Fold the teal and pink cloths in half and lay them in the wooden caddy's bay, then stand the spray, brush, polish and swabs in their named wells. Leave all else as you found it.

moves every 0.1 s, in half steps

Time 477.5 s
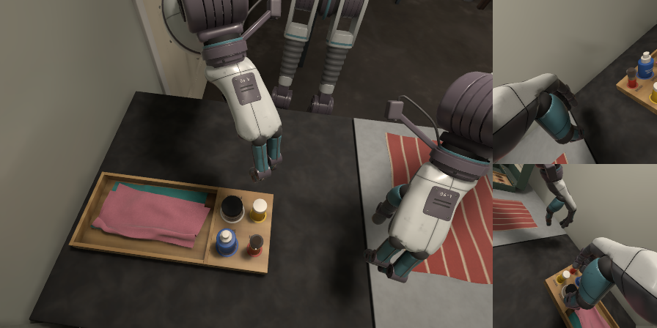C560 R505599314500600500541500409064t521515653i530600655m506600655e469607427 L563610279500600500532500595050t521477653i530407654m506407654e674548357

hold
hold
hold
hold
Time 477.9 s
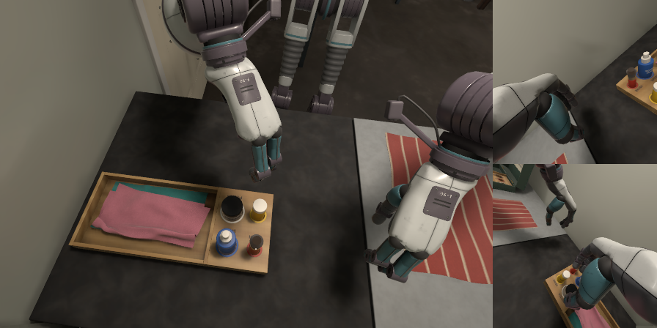C560 R505599314500600500541500409064t521515653i530600655m506600655e469607427 L563610279500600500532500595050t521477653i530407654m506407654e674548357

hold
hold
hold
hold
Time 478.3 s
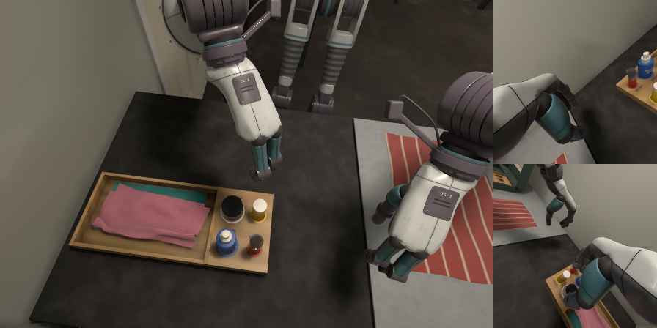C560 R505599314500600500541500409064t521515653i530600655m506600655e469607427 L563610279500600500532500595050t521477653i530407654m506407654e674548357

done
